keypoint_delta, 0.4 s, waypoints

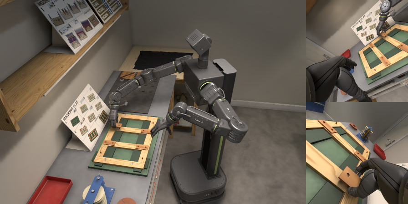R -303 1170 1303, 0 100 -1, -21 -1 -98, 33, tips 13 15 104, 20 60 105, 5 60 106, -8 35 47, -18 35 43. L 17 959 988, 0 100 0, 100 0 -2, 81, tips 13 10 103, 18 -89 104, 3 -90 105, -11 -90 102, -24 -88 86. Base. Camera 1243, -2 60 80, 100 3 0

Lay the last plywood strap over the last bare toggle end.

R500500502497500486503500514t501518496i499492498m500491497r500500500l500500500 L500500500500500500500500500 B500500500
